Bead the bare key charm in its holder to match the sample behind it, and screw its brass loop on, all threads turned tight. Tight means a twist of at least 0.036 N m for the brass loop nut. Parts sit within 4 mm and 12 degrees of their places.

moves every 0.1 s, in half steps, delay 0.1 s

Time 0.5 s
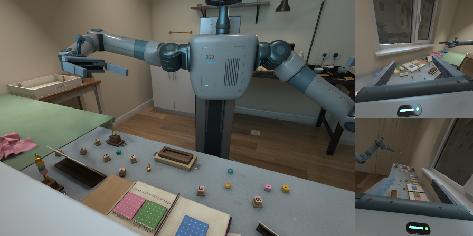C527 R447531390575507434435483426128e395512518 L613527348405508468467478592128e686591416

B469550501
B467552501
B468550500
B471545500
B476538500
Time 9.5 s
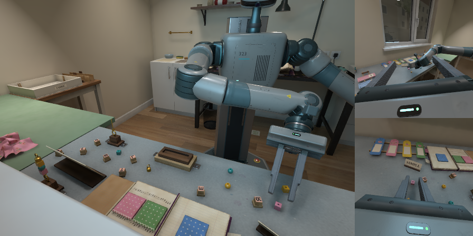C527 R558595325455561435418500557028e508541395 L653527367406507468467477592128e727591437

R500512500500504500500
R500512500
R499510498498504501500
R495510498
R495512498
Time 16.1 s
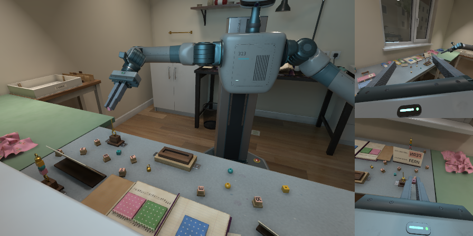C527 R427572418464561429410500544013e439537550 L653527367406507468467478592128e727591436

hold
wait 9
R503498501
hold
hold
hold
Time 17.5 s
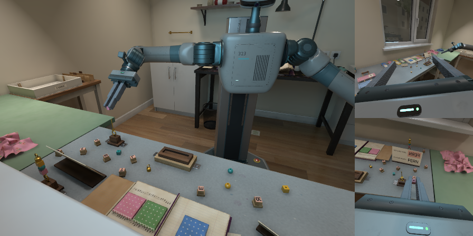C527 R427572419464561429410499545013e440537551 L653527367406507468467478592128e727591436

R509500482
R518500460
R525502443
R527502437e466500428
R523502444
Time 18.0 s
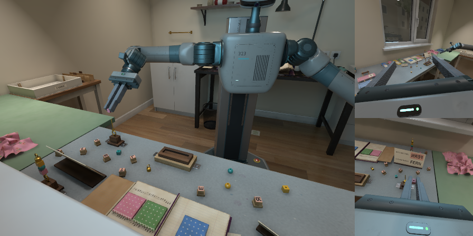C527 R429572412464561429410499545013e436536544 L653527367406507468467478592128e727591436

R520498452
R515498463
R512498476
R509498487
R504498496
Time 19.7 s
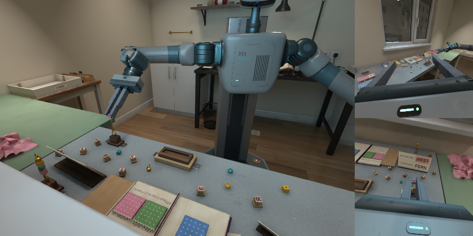C527 R433573402464561429410500544013e431535531 L653527367406507468467478592128e727591436

R501512502
R501512502
R501512502
R501512502
R501512502
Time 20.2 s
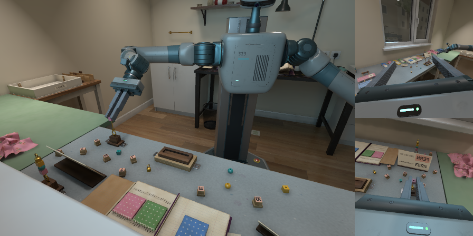C527 R433577402464561429410499545013e431535531 L653527367406507468467478592128e727591436

R501512502
R501512502
R501512502
R501512502
R501512502
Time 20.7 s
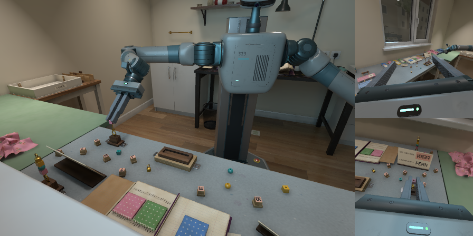C527 R433580402464561429410499545013e431535531 L653527367406507468467478592128e727591436

R501512502
R501512502e499508503
R501512502
R501512502
R501512502
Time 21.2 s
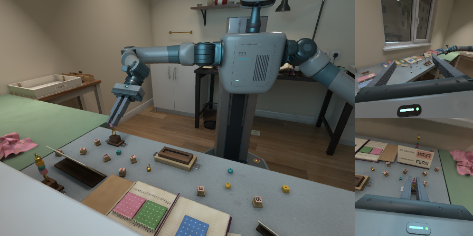C527 R433583402464561429410500544013e431536531 L653527367406507468467478592128e727591436

R501512502
R501512502
R501510502
R501506502
hold
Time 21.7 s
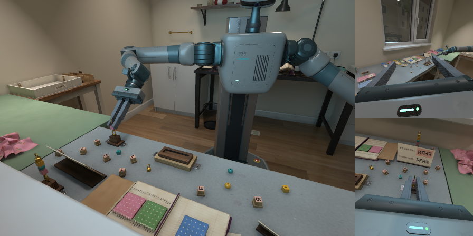C527 R433586402464561429410499545013e431536530 L653527367406507468467478592128e727591436

hold
R501498502499500498519
hold
hold
hold
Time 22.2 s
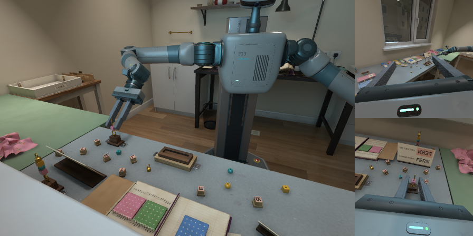C527 R433586402465561429410500544032e431536530 L653527367406507468467478592128e727591436

hold
R501482502
R501456502
R508424494
R518402482500498500500
R542406463501496502500
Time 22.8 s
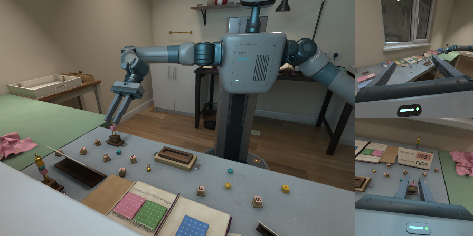C527 R434578401465561429410500545032e431535531 L653527367406507468467478592128e727591436

R570426449
R594460437500496500500
R605488433500496500500
R611506435
R615514435500496500500
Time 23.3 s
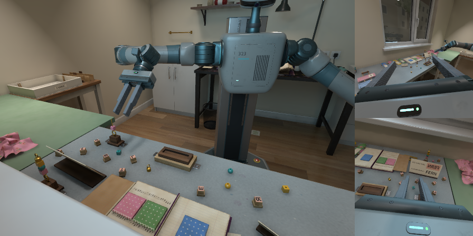C527 R450567389467561428409500542032e427532512 L653527367406507468467477592128e727591436

R617516439500496500500e506486349 Le500500500
R618518440502496499500
R617516443502496499500
R619518447502494499500
R621518450
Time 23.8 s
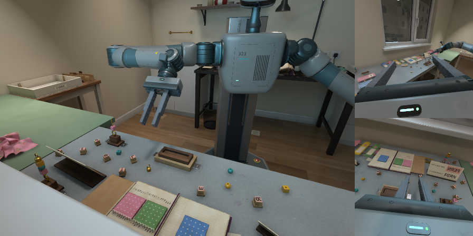C527 R475571375469562428408500540032e428529479 L653527367406507468467478592128e727591437

R621518452500494500500e557496350
R623516456e563494354
R622518458502494499500
R624518462
R625516464502496499500
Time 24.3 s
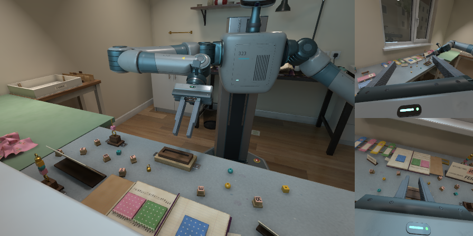C527 R502575364472563427407500536032e440529446 L653527367406507468467477592128e727591437

R625520468500496500500
R621524470499496498500
R609532476499496498500
R594542482
R569550490500498500500
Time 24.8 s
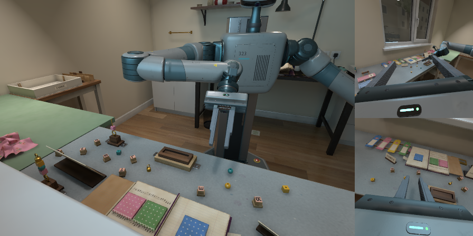C527 R528581357474563427406500534032e460532421 L653527367406507468467477592128e727591437

R546556497502498499500
R524550503e523528484
R510540506
R504524507
hold
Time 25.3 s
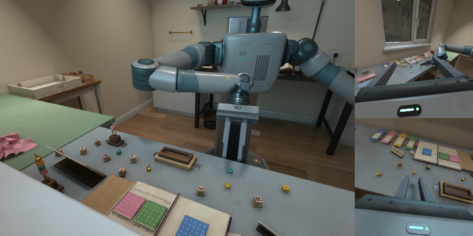C527 R536592356474564427406500533032e470538413 L653527367406507468467478592128e727591437

R499504503
hold
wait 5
R496498502
hold
hold
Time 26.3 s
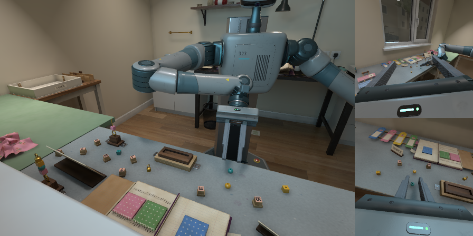C527 R536593356475564427406500533032e470539413 L653527367406507468467477592128e727591437

hold
R498514496
R498530492
R498542492
R497540495
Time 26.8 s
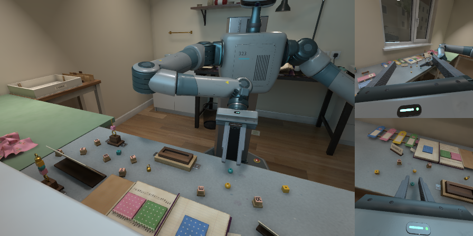C527 R536596355475564427406500533032e470541413 L653527367406507468467477592128e727591437

R497530499
R498520501
hold
hold
hold
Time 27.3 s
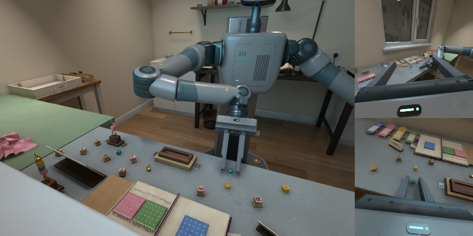C527 R536602355475564427406500533032e470545414 L653527367406507468467477592128e727591437

R499500503500500500494
hold
R498498501500500500494
R498498501
R498498501500500500494
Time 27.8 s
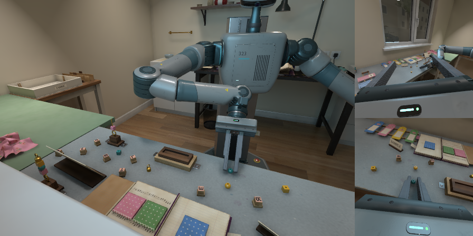C527 R536602355475564427406500533020e470545414 L653527367406507468467477592128e727591437

hold
R499498503500500500494
hold
R499498503500500500494
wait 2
R496472502
R489446501
R464420505
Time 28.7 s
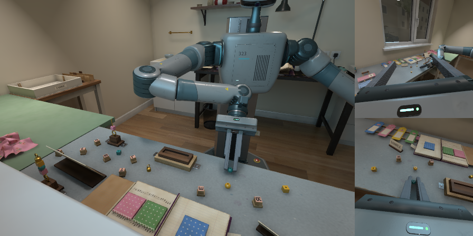C527 R536600355475564427406499533015e470544414 L653527367406507468467477592128e727591437

R437414509497502499500
R409426519
R390446526500504500500
R378462533500504500500
R374472535500504500500
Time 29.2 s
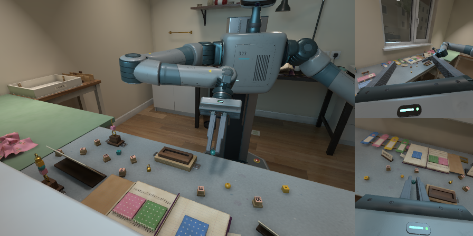C527 R520585358474564427406500534015e457534424 L653527367406507468467478592128e727591437

R372476540500506500500
R374478544e418484627 Le499502498
R376478547500506500500e429486630
R377478549500506500500e436488635
R379478552500506500500
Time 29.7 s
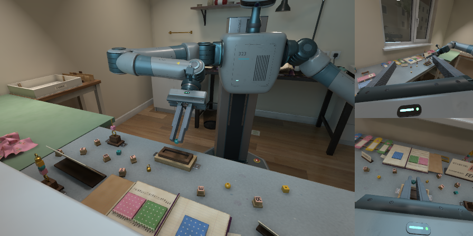C527 R492580367471564428407500537015e438531451 L653527367406507468467478592128e727591437

R380478556500506500500
R382478560
R383478561498504501500
R385478565498506501500
R389478568
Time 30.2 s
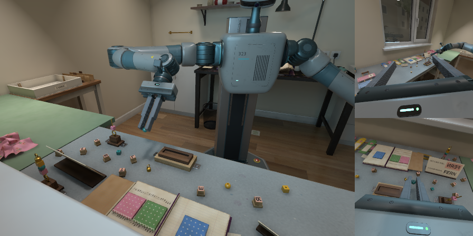C527 R466575379469564429409500541015e428531484 L653527367406507468467478592128e727591437

R392478570501504502500
R397478570501504502500
R406482566500504500500
R415486559500504500500e516516602
R430492551
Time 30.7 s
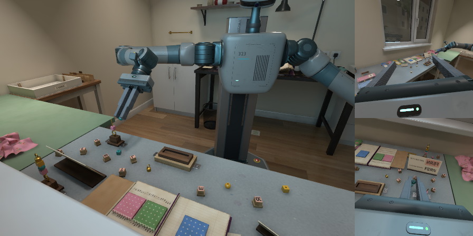C527 R443571394466564430410500543015e428533514 L653527367406507468467478592128e727591436

R443496542
R460504531
R475508522
R486508512
hold
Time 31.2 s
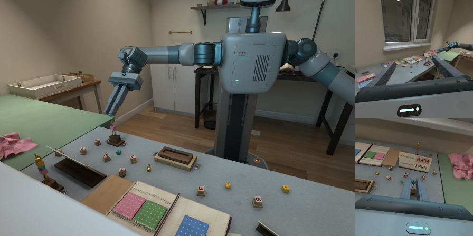C527 R433572401466564431410500544015e431535529 L653527367406507468467478592128e727591436

hold
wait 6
R505498502
hold
hold
hold
